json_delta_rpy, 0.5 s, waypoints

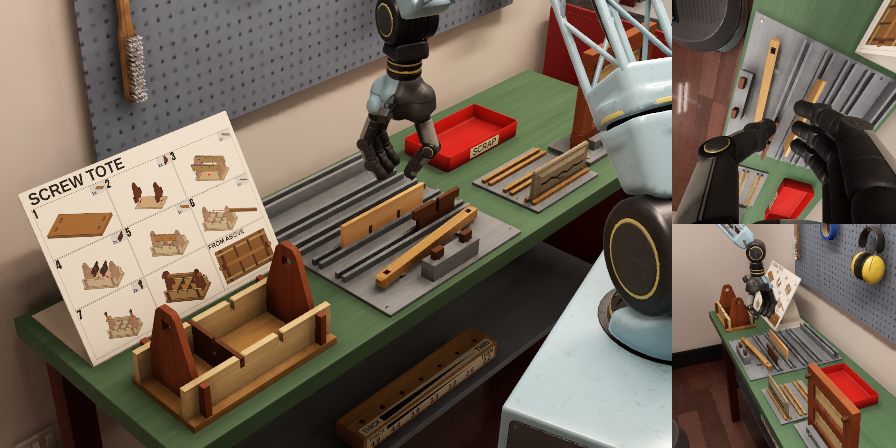R 622 -412 171, 1 1 -100, 100 7 1, 20, tips 0 -23 176, 30 21 178, 0 21 178, -30 21 178. Camera -74 1000 1043, 43 -73 -54, -86 -50 0

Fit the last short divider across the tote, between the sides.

{"arm": {"position": {"x": -21.4, "y": -107.1, "z": -29.1}, "rotation": {"roll": -0.3, "pitch": 0.4, "yaw": -17.0}, "grip": 0.14, "thumb": {"thumb_x": 0.0, "thumb_y": -0.1, "thumb_z": 0.0}, "index": {"index_x": 0.0, "index_y": 0.9, "index_z": 0.0}, "middle": {"middle_x": 0.0, "middle_y": 0.1, "middle_z": -0.1}, "ring": {"ring_x": 0.0, "ring_y": 0.1, "ring_z": -0.1}}}
